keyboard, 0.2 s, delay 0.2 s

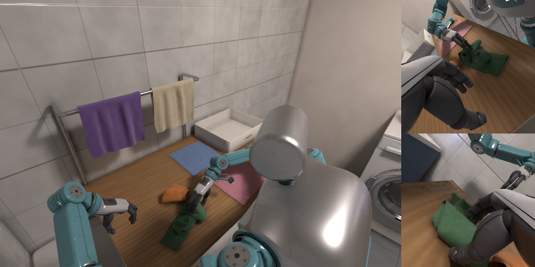R -22 732 586, -27 91 -32, -58 -41 -70, 55, tips 15 12 124, 21 83 126, 4 82 125. L -276 619 425, 0 100 -1, -78 -1 -62, 50, tips 15 -14 124, 21 -79 126, 4 -79 125. Base. Camera 762, -1 51 86, 100 1 0

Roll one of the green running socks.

R> f1 s1 x14 thumb 0 3 0 index 0 -3 0 middle 0 -3 0
